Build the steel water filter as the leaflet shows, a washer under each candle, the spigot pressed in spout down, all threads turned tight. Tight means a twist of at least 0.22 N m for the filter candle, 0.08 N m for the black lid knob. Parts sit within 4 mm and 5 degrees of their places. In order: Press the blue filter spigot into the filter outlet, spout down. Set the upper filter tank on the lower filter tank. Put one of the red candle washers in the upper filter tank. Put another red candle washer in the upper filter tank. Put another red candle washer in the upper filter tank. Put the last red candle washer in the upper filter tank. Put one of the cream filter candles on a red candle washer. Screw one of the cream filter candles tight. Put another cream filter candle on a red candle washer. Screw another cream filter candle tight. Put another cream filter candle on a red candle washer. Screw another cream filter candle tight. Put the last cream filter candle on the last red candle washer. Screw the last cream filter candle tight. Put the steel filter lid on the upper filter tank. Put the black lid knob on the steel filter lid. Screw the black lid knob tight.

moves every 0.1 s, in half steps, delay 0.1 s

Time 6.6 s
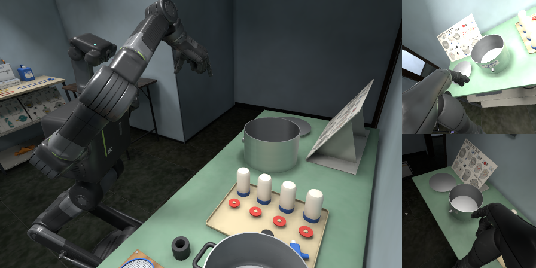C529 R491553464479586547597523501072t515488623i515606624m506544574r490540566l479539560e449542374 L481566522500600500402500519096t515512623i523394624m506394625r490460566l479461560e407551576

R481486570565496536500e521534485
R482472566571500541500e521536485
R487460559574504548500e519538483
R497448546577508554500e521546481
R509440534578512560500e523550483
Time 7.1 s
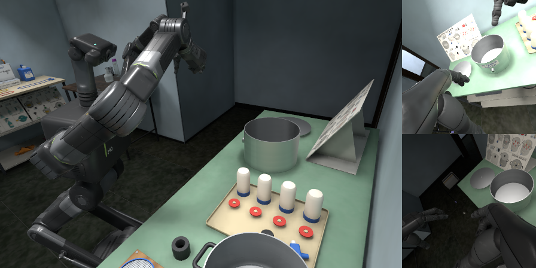C529 R486545483458535584585548523072t515488623i515606624m506544574r490540566l479539560e454551371 L481566522500600500402500519096t515512623i523394624m506394625r490460566l479461560e407551576

R524434518579514565500e521550483
R540432500580518571500e517546482
R562438481580520575500e515548482
R583452462579524581500
R602470445576526585500
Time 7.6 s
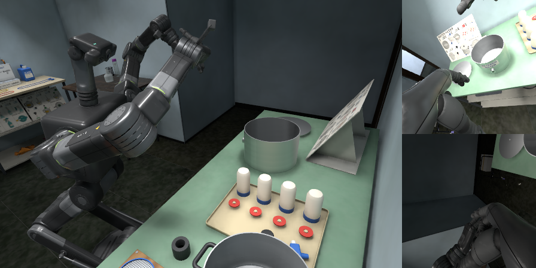C529 R497527484475452584555565553072t515488623i515606624m506544574r490540566l479539560e458563366 L481566522500600500402500519096t515512623i523394624m506394625r490460566l479461560e407551576

R614492429573530588500
R624522418571532590500
R623550412569534592500e508550487
R598570428565530591500e509544495
R570586450561526592500
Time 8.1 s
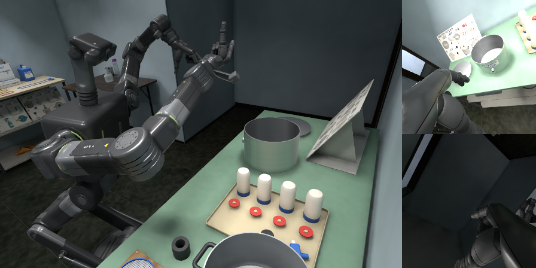C529 R529529464547420538525553581072t515488623i515606624m506544574r490540566l479539560e461576363 L481566522500600500402500519096t515512623i523394624m506394625r490460566l479461560e407551576

R546600467557524592500
R559604434561532592500e504520501
R590592362577544595500e495516481
R605586304591556593500e487508468
R587586291596562586500e483508463
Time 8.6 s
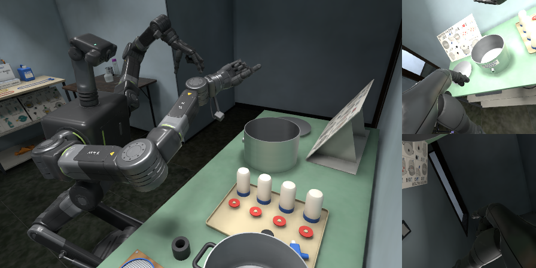C529 R550556441596477482522516596072t515488623i515606624m506544574r490540566l479539560e460581360 L481566522500600500402500519096t515512623i523394624m506394625r490460566l479461560e407551576

R555592302595564577500e483508465
R527594324593564569500e483510467
R506586345588564560500e483506469
R488582367583562553500e484508471
R477574383574560548500e486508476
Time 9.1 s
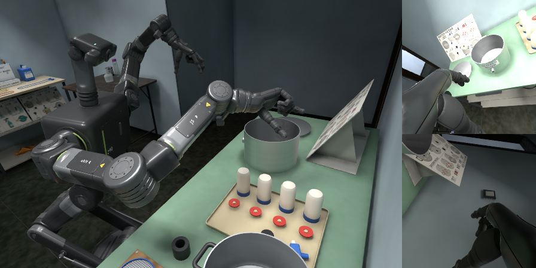C529 R559583394562562453573475564072t515488623i515606624m506544574r490540566l479539560e456583351 L481566522500600500402500519096t515512623i523394624m506394625r490460566l479461560e407551576

R470564402566556543500e485506477
R466556418559554537500e485504479
R464548432554548533500e487504480
R466536444546542529500e488504484
R469530455539536524500e490504486
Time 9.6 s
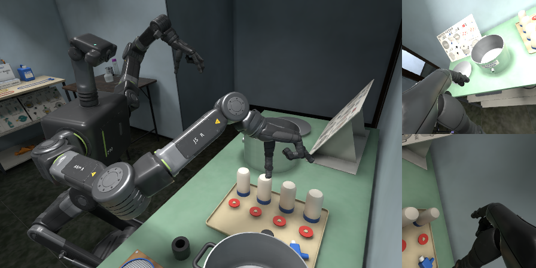C529 R550600374518596479598484510072t515488623i515606624m506544574r490540566l479539560e452585346 L481566522500600500402500519096t515512623i523394624m506394625r490460566l479461560e407551576

R471522465529532521500
R476516474522524516500
R483510481517518511500
R490506488511510508500
hold
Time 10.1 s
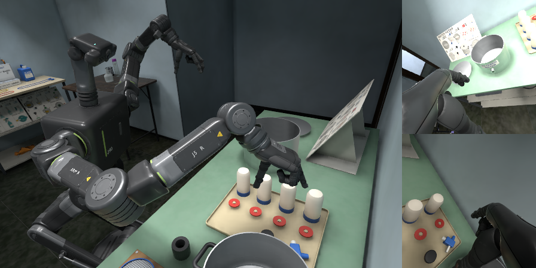C529 R544605368501600499599499486072t515488623i515606624m506544574r490540566l479539560e451586344 L481566522500600500402500519096t515512623i523394624m506394625r490460566l479461560e407551576

hold
R496496499500500500500
hold
hold
hold
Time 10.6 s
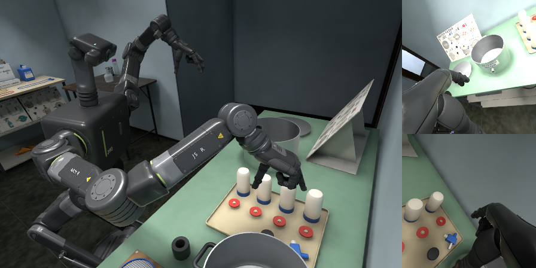C529 R543605367500600500599500485072t515488623i515606624m506544574r490540566l479539560e451586344 L481566522500600500402500519096t515512623i523394624m506394625r490460566l479461560e407551576

hold
hold
R496496499
hold
hold
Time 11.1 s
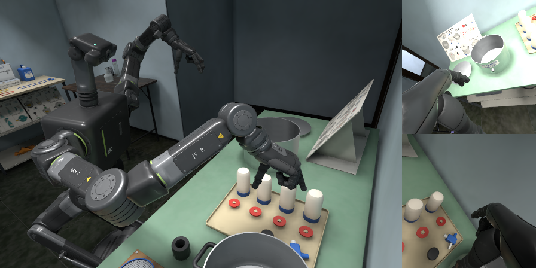C529 R543605367500600500599500485072t515488623i515606624m506544574r490540566l479539560e451586344 L481566522500600500402500519096t515512623i523394624m506394625r490460566l479461560e407551576

R498498498
hold
Le508506503
Le527522510
Le544534515
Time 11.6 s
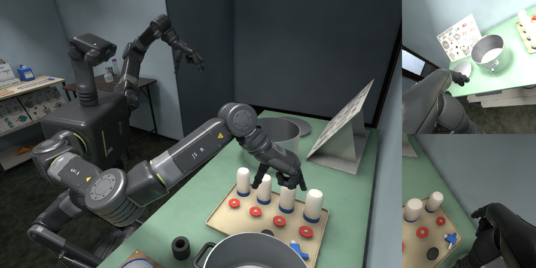C529 R543605367500600500599500485072t515488623i515606624m506544574r490540566l479539560e451586344 L481566522500600500402500519096t515512623i523394624m506394625r490460566l479461560e409553577

Le550538516
Le549536512
Le545532509
Le542530506
Le536524503
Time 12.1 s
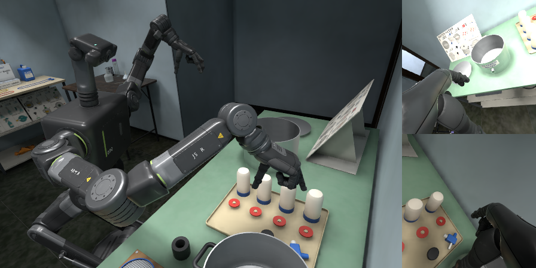C529 R543605367500600500599500485072t515488623i515606624m506544574r490540566l479539560e451586344 L481566522500600500402500519096t515512623i523394624m506394625r490460566l479461560e421562580

Le532522501
Le528518500
Le528518500
Le529516498
Le527516498
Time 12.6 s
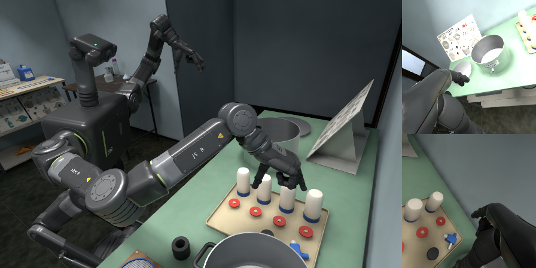C529 R543605367500600500599500485072t515488623i515606624m506544574r490540566l479539560e451586344 L481566522500600500402500519096t515512623i523394624m506394625r490460566l479461560e428567580

Le525516498
Le523514497
Le523514497
Le523512495
Le523512495
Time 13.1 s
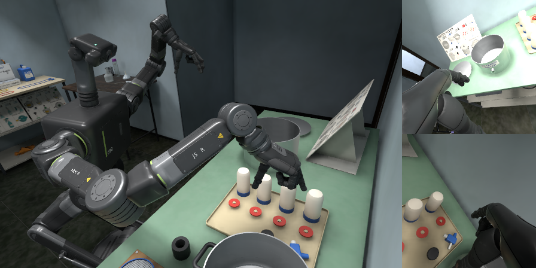C529 R543605367500600500599500485072t515488623i515606624m506544574r490540566l479539560e451586344 L481566522500600500402500519096t515512623i523394624m506394625r490460566l479461560e434570579

Le523510493
Le523510493
Le525514494
Le526512492
hold
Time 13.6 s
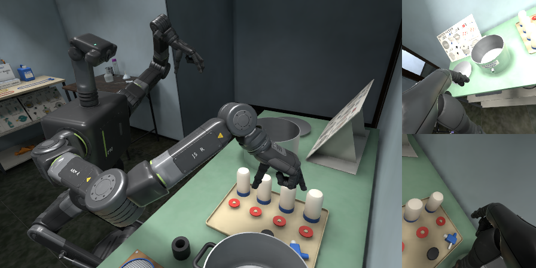C529 R543605367500600500599500485072t515488623i515606624m506544574r490540566l479539560e451586344 L481566522500600500402500519096t515512623i523394624m506394625r490460566l479461560e440573578

hold
hold
hold
hold
hold
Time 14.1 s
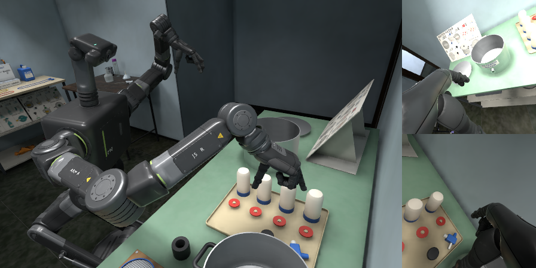C529 R543605367500600500599500485072t515488623i515606624m506544574r490540566l479539560e451586344 L481566522500600500402500519096t515512623i523394624m506394625r490460566l479461560e440574578

hold
Le487494504
Le476490509
Le474488508
Le477488507
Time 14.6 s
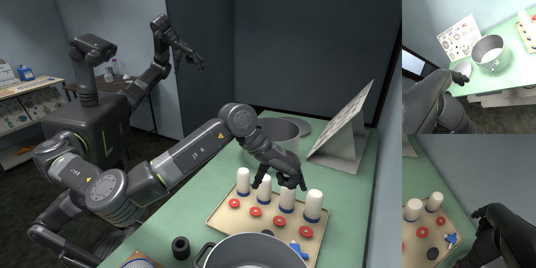C529 R543605367500600500599500485072t515488623i515606624m506544574r490540566l479539560e451586344 L481566522500600500402500519096t515512623i523394624m506394625r490460566l479461560e437572579

Le479488505
Le479488505
Le479486503
Le477486503
Le477486503
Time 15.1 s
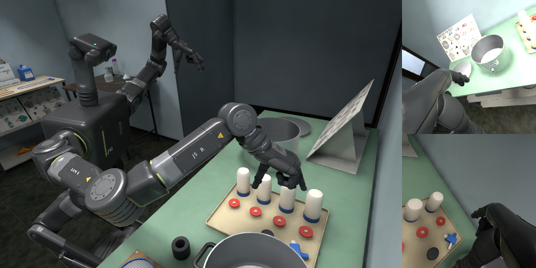C529 R543605367500600500599500485072t515488623i515606624m506544574r490540566l479539560e451586344 L481566522500600500402500519096t515512623i523394624m506394625r490460566l479461560e431569580

Le477486503
Le477486503
Le475486502
Le474482500
Le472482500
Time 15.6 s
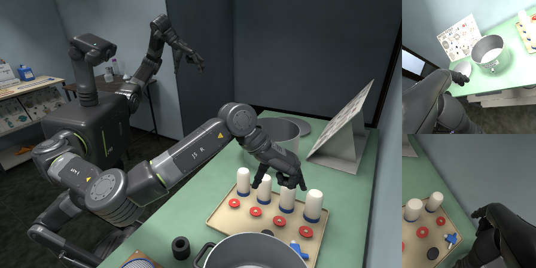C529 R543605367500600500599500485072t515488623i515606624m506544574r490540566l479539560e451586344 L481566522500600500402500519096t515512623i523394624m506394625r490460566l479461560e425565580

Le470480499
Le468478497
Le462474496
Le464474495
hold
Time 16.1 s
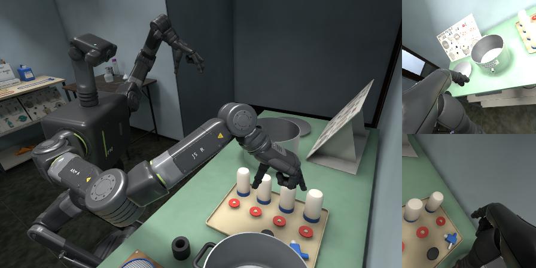C529 R543605367500600500599500485072t515488623i515606624m506544574r490540566l479539560e451586344 L481566522500600500402500519096t515512623i523394624m506394625r490460566l479461560e417559579

hold
hold
hold
hold
R501508496t500501500i500499500 L524518486500506500500t500499500i500503501m500501500
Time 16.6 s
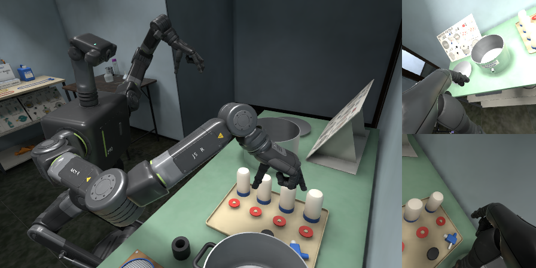C529 R543605367500600500599500485072t515488623i515606624m506544574r490540566l479539560e451586344 L482566522500600500402500519096t515512623i523394624m506394625r490460566l479461560e416558579

R507522493t500506502i500494502 L555540472500512500500t500494501i500510501m500507500
R514536488t500511501i500489501 L581560462500516500500t500488501i500514501m500512500
R516542486t500515501i500485501 L592566457500516500500t500486501i501512500m500512500
R517548484i500488500 L594570456500518498500t500488500i501511500m500512500
R519554485t500510500i500490500 L594570456498518498500t500489500i500511500m500512500
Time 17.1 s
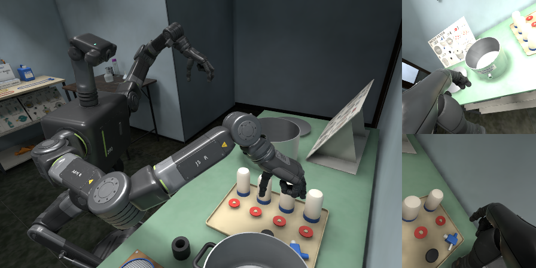C529 R547613365500600500599500485051t515502625i515591626m506544574r490540566l479539560e452590345 L498578514499600501404499529075t515499624i524410626m506407625r490460566l479461560e425553575

R519556483500502498500t500512500i500488500e503522505 L594570456498518498500t500487500i500511500m500512500
R521558483t500512500i500490500e503520505 L594570456498518498500t500487500i500511500m500512500
R521558483t500504500i500496500l500500499 L594570454498520498500t500489500i500512500m500512500
R519560483t501516498i501485498m500500498r500500498l500500498 L594570454498520498500t500491500i500506500m500512500
R517556484t500501500i500499500m500500501r500501500l501500500 L596568456498518498500t500492500i500506500m500505500
